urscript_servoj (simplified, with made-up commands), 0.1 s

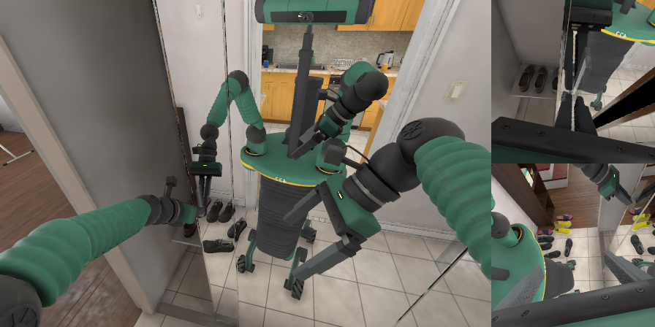R joints 6 -4 -2 91 35 98 87, 374 -98 1193, -1 58 -81, 100 -1 -2, 110. L joints 25 18 22 107 41 19 119, 634 165 1003, 67 -25 -70, -35 -94 0, 7. Torso joints 542. Base. Camera 119 -7 1548, 83 1 -56, 1 -100 -1
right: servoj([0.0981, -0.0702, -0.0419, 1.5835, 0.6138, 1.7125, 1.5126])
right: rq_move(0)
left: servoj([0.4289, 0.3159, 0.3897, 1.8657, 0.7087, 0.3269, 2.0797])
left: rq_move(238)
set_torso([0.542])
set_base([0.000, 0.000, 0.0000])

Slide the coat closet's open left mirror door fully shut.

right: servoj([0.0931, -0.0715, -0.0355, 1.5829, 0.6121, 1.7073, 1.5227])
left: servoj([0.4763, 0.3189, 0.4059, 1.8645, 0.7415, 0.3183, 2.0347])
left: rq_move(255)
set_base([0.000, 0.000, 0.0001])
